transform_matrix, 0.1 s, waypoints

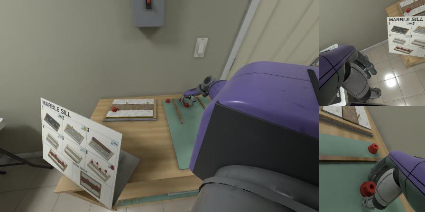R 372 -642 30, 0 0 -100, 99 14 0, 43, tips 15 18 124, 24 76 125, 6 76 125, -10 40 66. L 558 293 503, -37 21 -91, -79 44 42, 30, tips 15 -24 125, 23 -69 125, 6 -69 125, -10 -40 66. Base. Head -49 41. Camera 129 -63 534, 50 -56 -66, -75 -66 0
right matrix: -0.144 0.990 -0.003 0.372 0.990 0.144 -0.005 -0.642 -0.004 -0.004 -1.000 0.030; gripper: 0.043; thumb: 0.015 0.018 0.124; index: 0.024 0.076 0.125; middle: 0.006 0.076 0.125; ring: -0.010 0.040 0.066
left matrix: -0.486 -0.793 -0.367 0.558 -0.874 0.440 0.207 0.293 -0.002 0.421 -0.907 0.503; gripper: 0.030; thumb: 0.015 -0.024 0.125; index: 0.023 -0.069 0.125; middle: 0.006 -0.069 0.125; ring: -0.010 -0.040 0.066
base: 0.000 0.000 0.000
head: -0.847 0.721

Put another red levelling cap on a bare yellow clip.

right matrix: -0.142 0.990 -0.003 0.371 0.990 0.142 -0.004 -0.642 -0.003 -0.003 -1.000 0.031; gripper: 0.032; thumb: 0.015 0.025 0.124; index: 0.024 0.070 0.125; middle: 0.006 0.070 0.125
left matrix: -0.488 -0.790 -0.370 0.559 -0.873 0.442 0.206 0.292 0.001 0.424 -0.906 0.503; middle: 0.006 -0.069 0.126
head: -0.845 0.721
